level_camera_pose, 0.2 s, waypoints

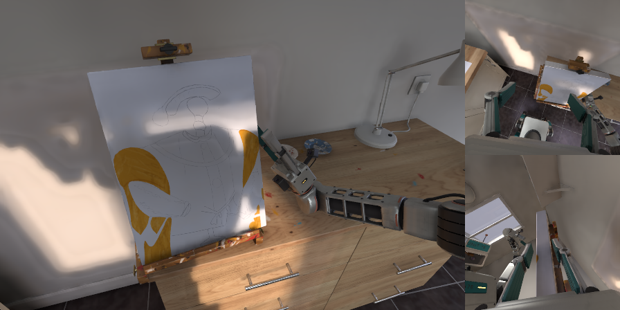R 71 316 495, -59 -81 -1, -39 28 88, 48. L -204 14 300, -18 86 48, 94 0 34, 122. Camera 602, 0 60 80, 100 0 0
R518579374441419499461528588048 L449504325482586548594500534122

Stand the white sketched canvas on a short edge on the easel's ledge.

R541573379440420500462528588092 L449504325483586549594499534122
